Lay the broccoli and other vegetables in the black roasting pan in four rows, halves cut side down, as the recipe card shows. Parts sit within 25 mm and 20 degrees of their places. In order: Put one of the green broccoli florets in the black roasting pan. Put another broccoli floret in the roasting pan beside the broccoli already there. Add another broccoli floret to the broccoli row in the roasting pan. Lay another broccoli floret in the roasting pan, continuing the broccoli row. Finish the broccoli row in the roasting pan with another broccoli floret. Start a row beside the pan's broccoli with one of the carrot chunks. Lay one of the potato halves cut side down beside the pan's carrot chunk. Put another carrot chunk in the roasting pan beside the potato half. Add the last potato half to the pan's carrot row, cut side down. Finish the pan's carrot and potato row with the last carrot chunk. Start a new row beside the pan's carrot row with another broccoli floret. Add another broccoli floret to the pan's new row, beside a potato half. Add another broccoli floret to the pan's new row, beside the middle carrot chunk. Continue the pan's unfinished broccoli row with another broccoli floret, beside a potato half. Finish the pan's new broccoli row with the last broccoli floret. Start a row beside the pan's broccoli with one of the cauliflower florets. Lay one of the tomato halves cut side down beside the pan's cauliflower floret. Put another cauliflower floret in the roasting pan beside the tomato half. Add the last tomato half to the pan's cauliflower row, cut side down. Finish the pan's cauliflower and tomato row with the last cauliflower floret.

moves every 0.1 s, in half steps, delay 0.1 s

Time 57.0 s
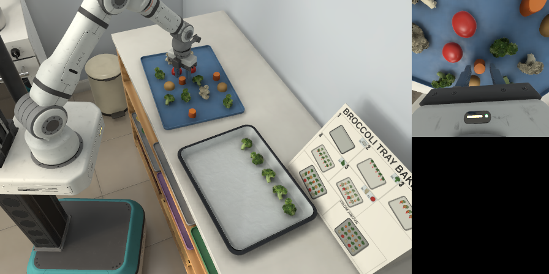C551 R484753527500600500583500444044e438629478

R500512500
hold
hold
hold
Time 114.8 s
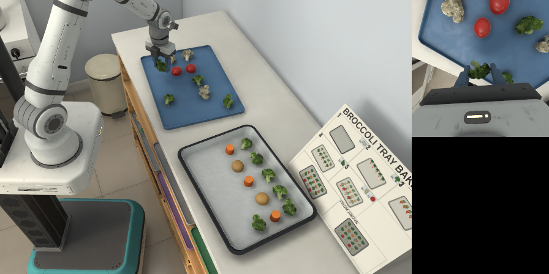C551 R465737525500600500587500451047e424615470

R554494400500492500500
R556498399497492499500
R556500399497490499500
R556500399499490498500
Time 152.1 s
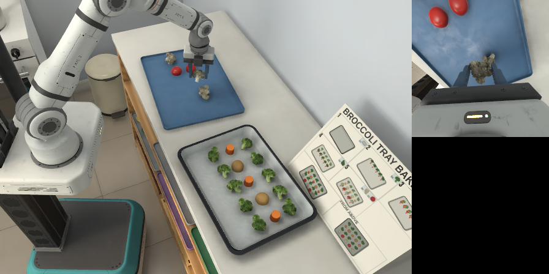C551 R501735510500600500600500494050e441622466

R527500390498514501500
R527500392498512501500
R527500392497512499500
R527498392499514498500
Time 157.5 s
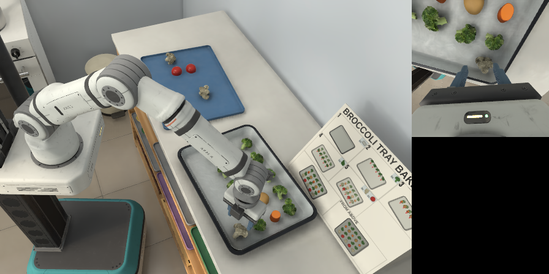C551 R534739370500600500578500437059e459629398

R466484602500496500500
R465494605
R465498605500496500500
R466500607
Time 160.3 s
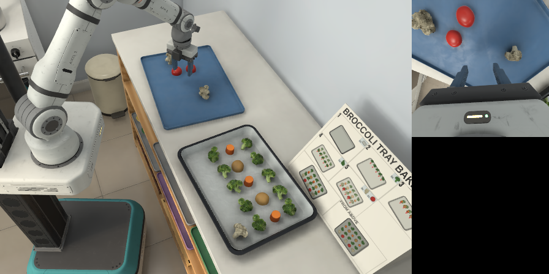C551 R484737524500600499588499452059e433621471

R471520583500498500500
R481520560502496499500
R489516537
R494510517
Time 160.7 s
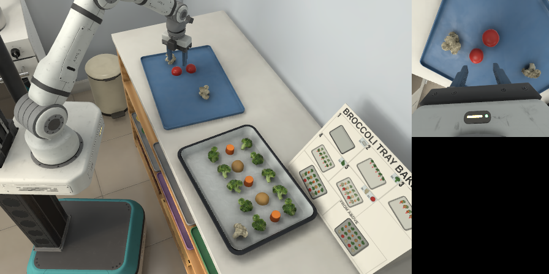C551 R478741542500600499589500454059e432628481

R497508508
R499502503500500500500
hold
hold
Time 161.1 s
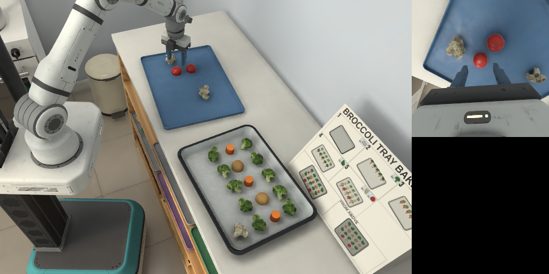C551 R477742544500600500589500454059e432629483

hold
R499520498
R498540496
R498552496
R499550498
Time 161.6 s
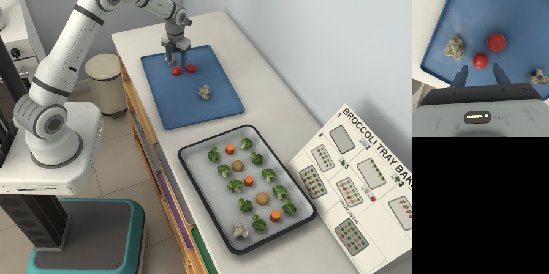C551 R477748544500600500589500454059e434632485

R500538500
R500524500500500500478
R500512500
hold
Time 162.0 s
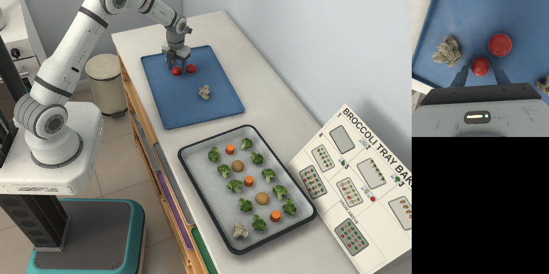C551 R477755544500600500589500454057e435635487

hold
R500500500
hold
hold
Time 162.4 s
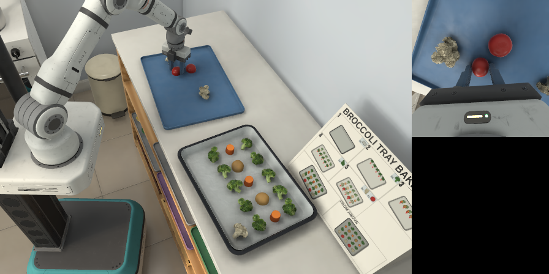C551 R477755544500600500589500454041e435635487

hold
hold
R500486500
R499468498
R501440493
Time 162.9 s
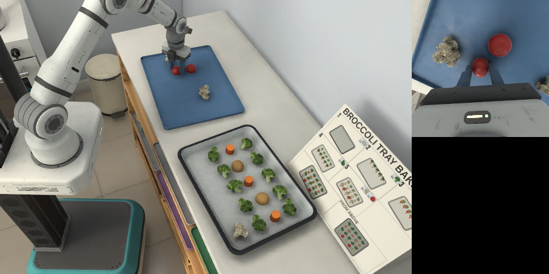C551 R477753544500600500589500454040e435634486

R505422481
R515426453
R523444424
R528464404
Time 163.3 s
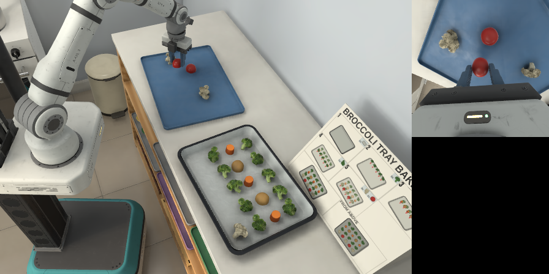C551 R479739537500600500589500455040e432626480

R531480397
R533492396500498500500
R533498396
R533498396
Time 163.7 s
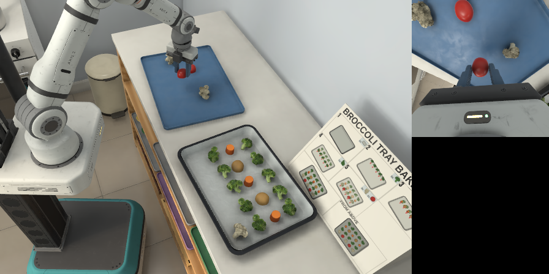C551 R486736515500600501589501455040e433618467

R533500394497500499500
R533500394
R533500394
R533498396
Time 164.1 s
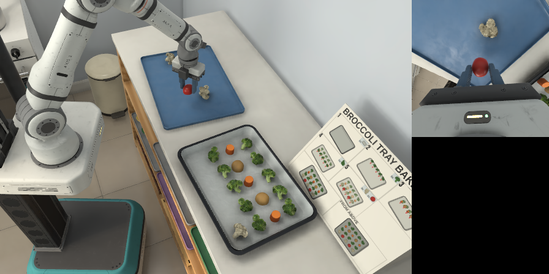C551 R492735492500600500589500455040e435614456

R533500396500498500500
R533500394
R533500394
R531498395497500499500
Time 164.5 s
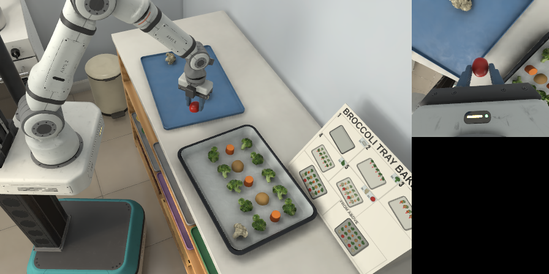C551 R499736470500600501590501456040e438612445

R531498397
R533500396
R535500395
R533500394
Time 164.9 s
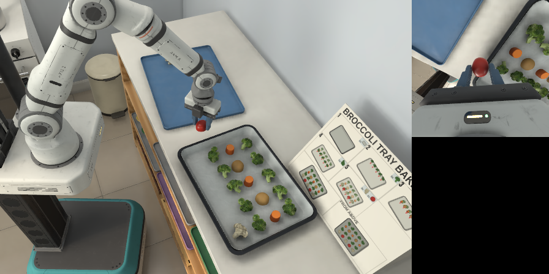C551 R506736448500600500590500456040e441611435

R531498395
R533500394500498500500
R533500394
R533500394
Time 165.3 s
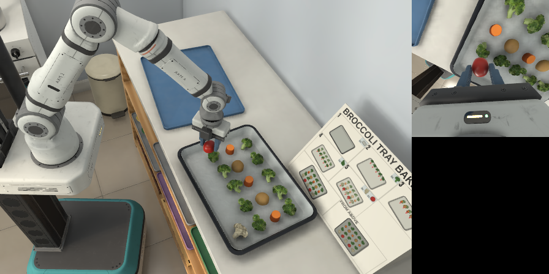C551 R513736425499600501590501457040e444613425

R531500397497500499500
R531502397
R533504396
R533508394
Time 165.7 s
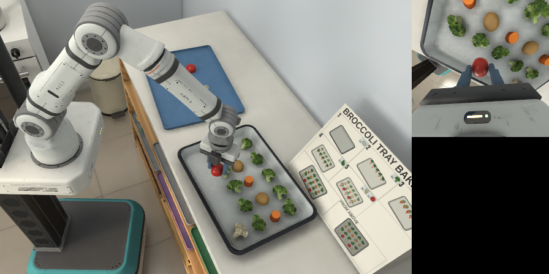C551 R520736403500600500590500457040e449616415

R531512397
R527518411499498498500
R523522428
R515520451
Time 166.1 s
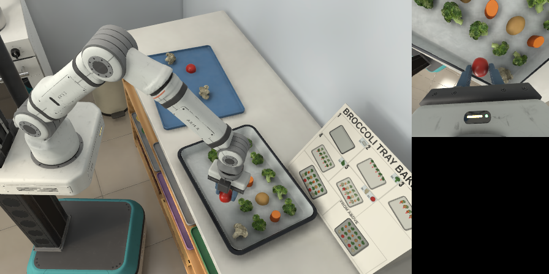C551 R526739382500600501591500458040e454623404

R508518471
R504510488
hold
hold
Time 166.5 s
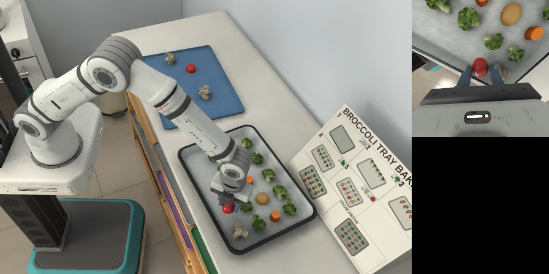C551 R527742377500600500591500458040e457627400

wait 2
R501520502
R501540502
R501552502
R500548500
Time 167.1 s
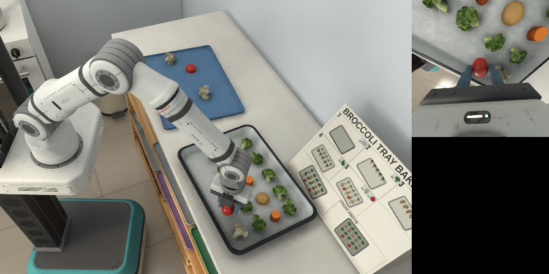C551 R527746377500600500591500458040e459629400

R498536501
R498526501500500500510
R500514500500500500508
hold
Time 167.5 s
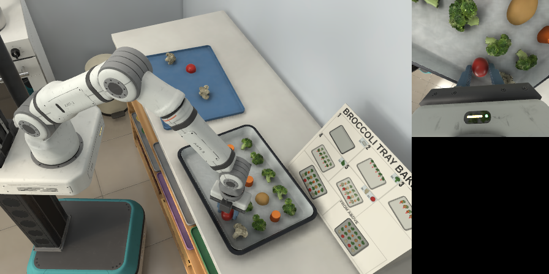C551 R527755377500600500591500458046e462633398

hold
hold
hold
hold
R498486501
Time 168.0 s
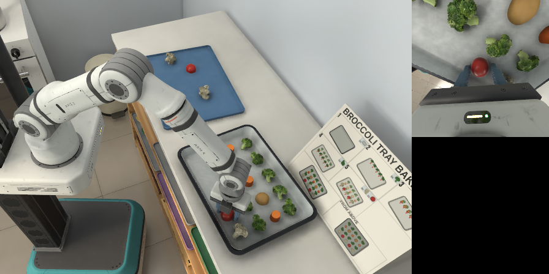C551 R528755377500600500591500458048e462633398

R498468501
R497440508
R493422520
R482428552
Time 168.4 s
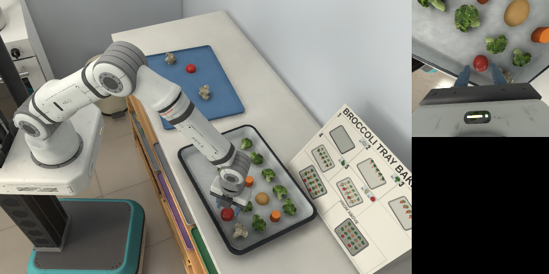C551 R527744379500600500591500458048e457627401

R473448582500500500511
R469468599501502502500
R467482604
R467494604
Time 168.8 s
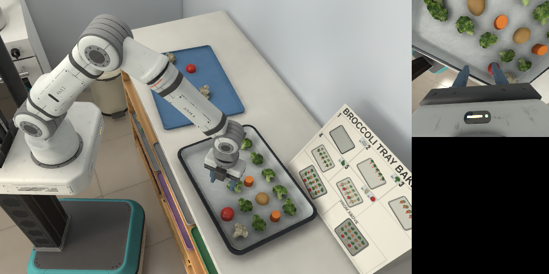C551 R522737396500600500590500457058e452620409

R465498605500502500500
R466500607
R466500607
R466500607
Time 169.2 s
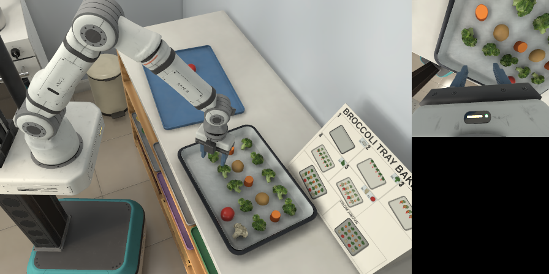C551 R514736418500600499590500456059e446614420

R463500606
R465500605501502502500
R466500607
R466500607
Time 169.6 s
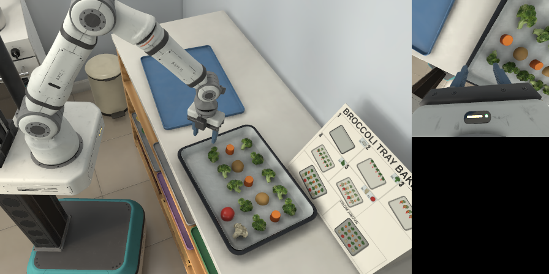C551 R507736441500600499590500456059e442612430

R466498607502502499500
R465498605
R465500605
R465500605
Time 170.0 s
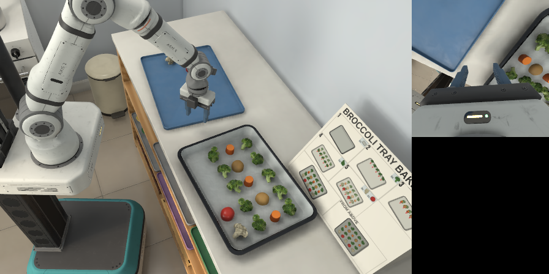C551 R500736463500600499589499455059e438611440

R466500607501502502500
R466500607
R466500607
R465500605
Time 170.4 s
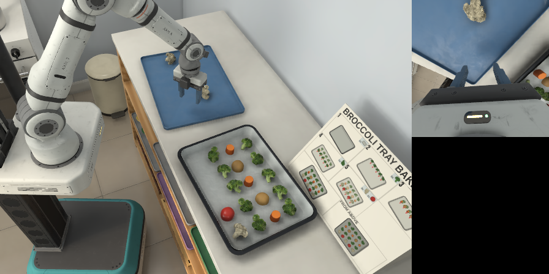C551 R492736489500600499589500454059e435613453

R465498605502502499500
R465500605
R465500605
R466500607
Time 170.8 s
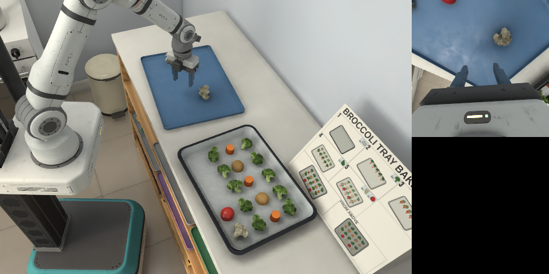C551 R485736509500600499588499453059e433615461

R466500607501502502500
R465500605
R465502605
R465506605
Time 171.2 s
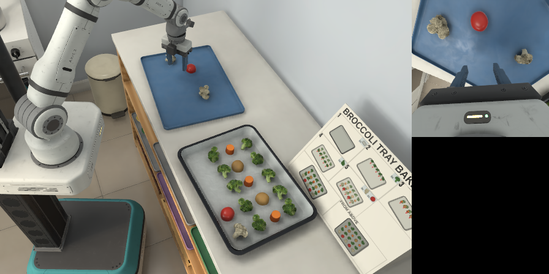C551 R478736531500600499588500452059e431620473

R464510603502502499500
R467516595
R471518583
R479520560
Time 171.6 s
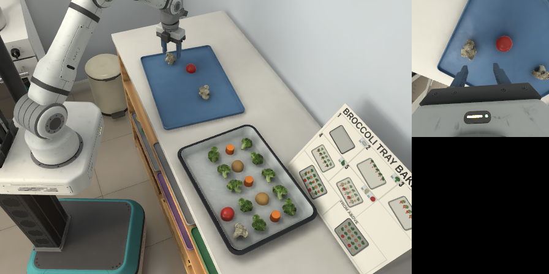C551 R471739552500600499587499451059e429629485

R489518537
R494512517
R497506508
R499502503
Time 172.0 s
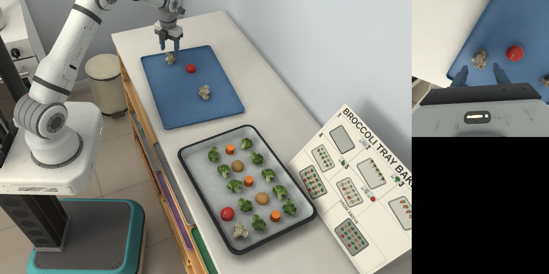C551 R469742560500600500587500451059e428635491

hold
hold
R496516502500502500500
R493534503
R493540505
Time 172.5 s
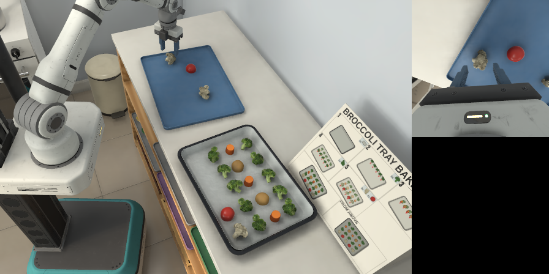C551 R469744560500600500587500451059e428635492

R496532502
R500526500
R500526500
R500522500
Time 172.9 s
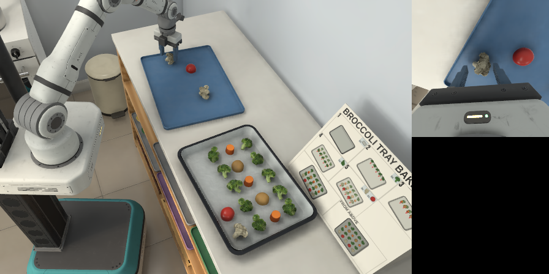C551 R468751560500600500587500450059e429639494

R500516500500500500480
R500508500
R500504500
hold
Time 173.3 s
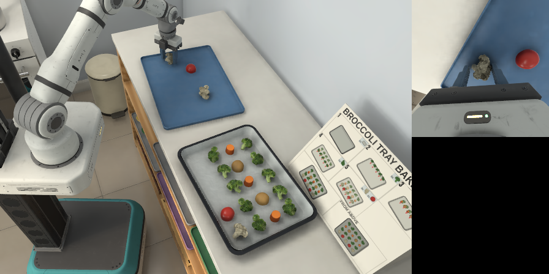C551 R468755560500600500587500450047e430641496

hold
hold
hold
hold
R500490500
